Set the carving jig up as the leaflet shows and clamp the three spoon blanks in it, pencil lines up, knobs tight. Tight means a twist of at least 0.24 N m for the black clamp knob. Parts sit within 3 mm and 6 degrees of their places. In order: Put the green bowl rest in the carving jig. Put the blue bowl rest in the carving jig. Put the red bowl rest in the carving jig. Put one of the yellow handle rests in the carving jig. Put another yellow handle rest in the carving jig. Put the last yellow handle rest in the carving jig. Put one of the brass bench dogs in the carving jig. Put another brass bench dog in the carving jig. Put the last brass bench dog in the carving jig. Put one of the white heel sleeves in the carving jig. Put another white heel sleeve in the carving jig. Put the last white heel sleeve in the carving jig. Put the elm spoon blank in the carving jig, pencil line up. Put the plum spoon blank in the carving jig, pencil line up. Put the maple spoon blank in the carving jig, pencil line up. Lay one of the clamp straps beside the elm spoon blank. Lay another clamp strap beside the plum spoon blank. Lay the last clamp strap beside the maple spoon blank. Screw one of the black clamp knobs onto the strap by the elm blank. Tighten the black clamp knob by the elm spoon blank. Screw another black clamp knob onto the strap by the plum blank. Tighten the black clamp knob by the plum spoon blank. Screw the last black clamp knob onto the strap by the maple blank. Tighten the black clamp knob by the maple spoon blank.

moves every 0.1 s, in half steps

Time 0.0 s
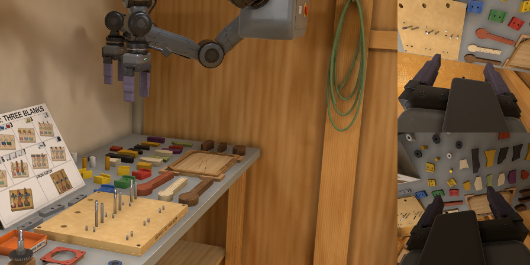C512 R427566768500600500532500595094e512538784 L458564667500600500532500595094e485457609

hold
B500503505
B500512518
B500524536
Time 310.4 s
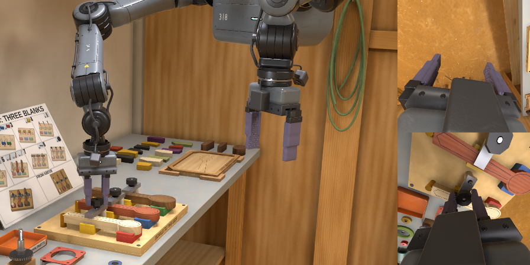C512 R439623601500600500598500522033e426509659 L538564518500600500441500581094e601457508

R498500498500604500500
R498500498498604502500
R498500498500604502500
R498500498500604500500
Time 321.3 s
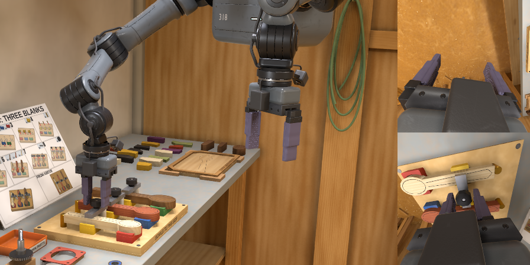C512 R439623601500600500402500521040e435530670 L538564518500600500441500581094e601457508

R500500502500390500500
R500500500500390500500
R500500500500390500500e482468486
R500498500500390500500
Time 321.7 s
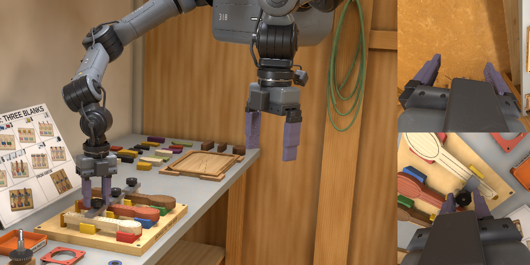C512 R439623601500600500419500442040e432524668 L538564518500600500441500581094e601457508

R500498500500390500500
R500500500500390500500
R500500500500390500500
R500500500500392500500
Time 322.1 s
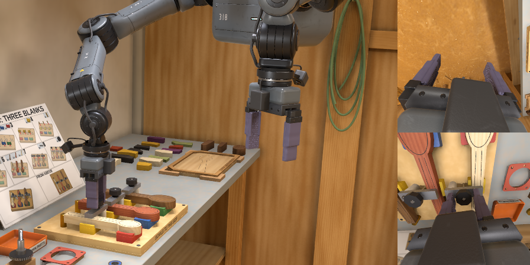C512 R439623601500600500490500401040e429519665 L538564518500600500441500581094e601457508

R500500500500392500500
R500500500500390500500e490466478
R500498500500390500500
R500498500500390500500
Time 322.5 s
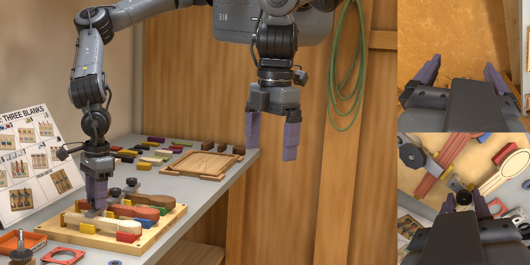C512 R439623601500600500567500425040e427512661 L538564518500600500441500581094e601457508

R500500500500390500500
R500500498500392500500
R500500500500390500500
R500500500500390500500
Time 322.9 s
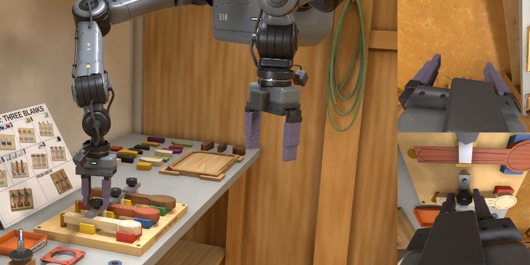C512 R439623601500600500600500500040e426505656 L538564518500600500441500581094e601457508

R500500500500390500500e499478484
R500498500500390500500e499492496
R500500502500390500500e499504506
R500500500500392500500
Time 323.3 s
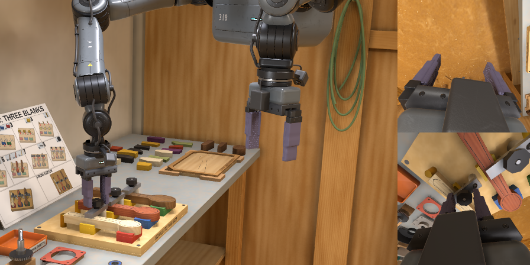C512 R439623601500600500567500574040e426503654 L538564518500600500441500581094e601457508

R500500500500398500500
R498498498500436500500
hold
hold
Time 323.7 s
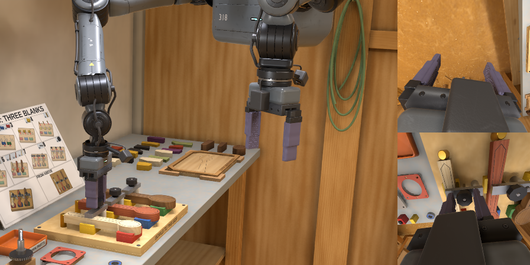C512 R439623601500600500524500597040e426500651 L538564518500600500441500581094e601457508

R502500500500500500460
hold
hold
hold
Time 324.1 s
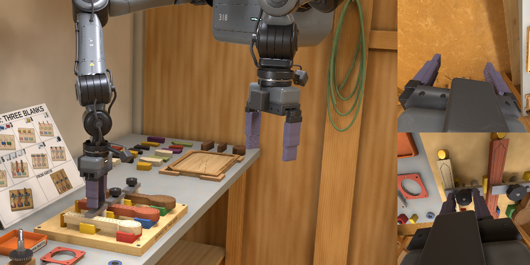C512 R439623601500600500524500597033e426500651 L538564518500600500441500581094e601457508

hold
hold
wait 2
R500500500500546500500
R500502500500594500500
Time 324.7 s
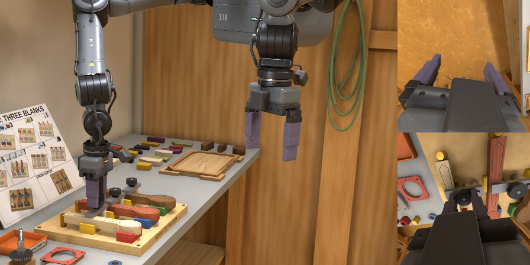C512 R439623601500600500538500593032e426501652 L538564518500600500441500581094e601457508

R498502500500608500500
R498502500500610500500
R498502500498610500500
R498500500498610500500
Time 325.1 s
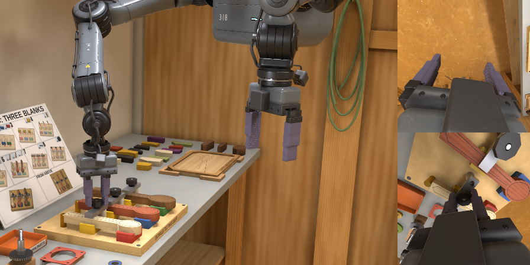C512 R439623601500600500594500535032e426508658 L538564518500600500441500581094e601457508

R498500500500612500500
R498500500500610500500
R498500498500610500500
R498502500500610500500
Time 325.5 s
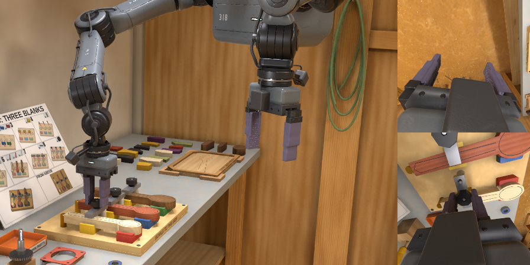C512 R439623601500600500589500453032e428515663 L538564518500600500441500581094e601457508

R498502500500610500500
R498502500500610500500
R498502500500610500500
R498502500500610502500
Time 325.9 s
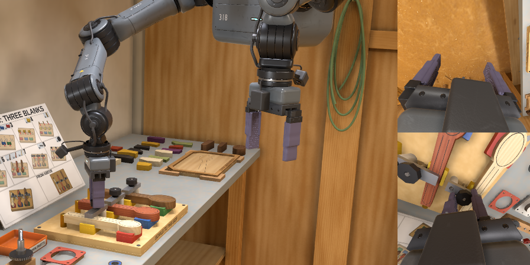C512 R440623601500600500535500406032e430522667 L538564518500600500441500581094e601457508

R498502500500610502500
R498502500500610500500
R498502500498610500500
R498500500498610500500
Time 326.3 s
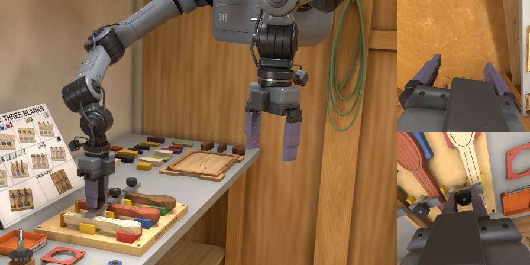C512 R440623601500600500445500417032e434528669 L538564518500600500441500581094e601457508

R498500500500610500500
R498500500500610500500
R498500500500610500500e515518507
R498502502500610500500
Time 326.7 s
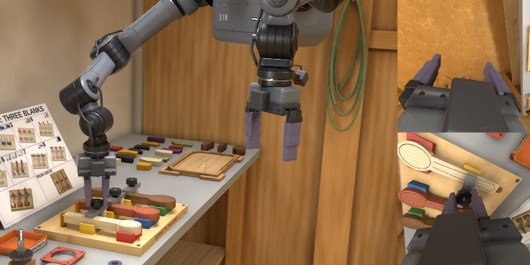C512 R439623601500600500401500485032e437533671 L538564518500600500441500581094e601457508

R498502502500610500500
R498502502500610500500e512514502
R498502500500610500500e504506501
R500502500500602500514e498498500
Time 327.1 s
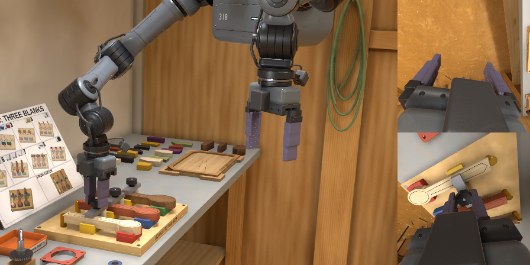C512 R439623601500600500423500564032e440536672 L538564518500600500441500581094e601457508

R500502500500564500508
hold
hold
R500500500
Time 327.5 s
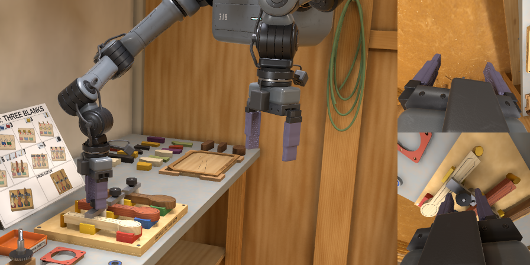C512 R439623601500600500444500583046e440536672 L538564518500600500441500581094e601457508

hold
hold
hold
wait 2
R500500500500454500500
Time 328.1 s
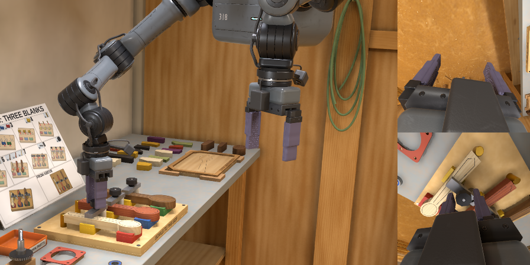C512 R439623601500600500444500583040e440536672 L538564518500600500441500581094e601457508

R500500500500408500500
R500498500500392500500e477472491
R500500500500390500500
R498500500500390500500
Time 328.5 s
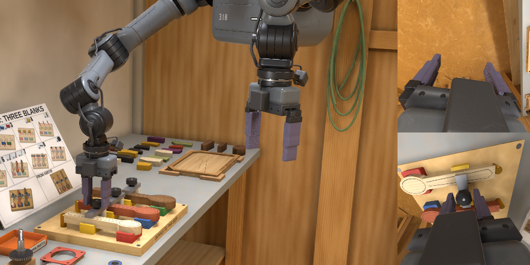C512 R439623601500600500402500521040e436531671 L538564518500600500441500581094e601457508

R500500500500390500500
R500500500500390500500
R500500500500392500500
R500500500500390500500e484470487
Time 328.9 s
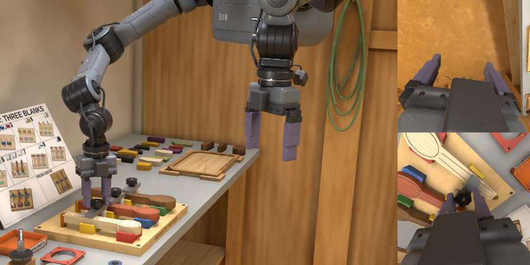C512 R439624601500600500419500441040e432526669 L538564518500600500441500581094e601457508

R500498500500390500500
R500498500500392500500
R500500500500390500500
R500500500500390500500
